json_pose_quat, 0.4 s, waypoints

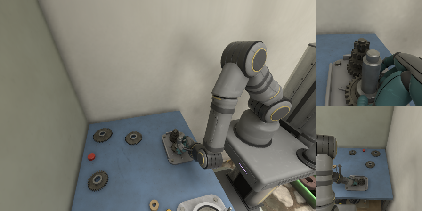R 371 -65 27, 51 -37 -78, -59 -81 0, 19, tips 14 17 91, 14 61 91, 5 37 53. Base. Camera 554 322 586, -18 -78 -60, -97 23 -1
{"arm": {"position": [0.371, -0.065, 0.027], "rotation": [0.105, 0.896, -0.291, 0.317], "gripper": 0.019, "thumb": [0.014, 0.017, 0.091], "index": [0.014, 0.061, 0.091], "middle": [0.005, 0.037, 0.053]}, "base": [0.000, 0.000, 0.000]}

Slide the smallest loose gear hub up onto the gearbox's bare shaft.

{"arm": {"position": [0.367, -0.061, 0.048], "rotation": [0.101, 0.900, -0.279, 0.319], "gripper": 0.023, "thumb": [0.013, 0.014, 0.091], "index": [0.013, 0.062, 0.091]}}
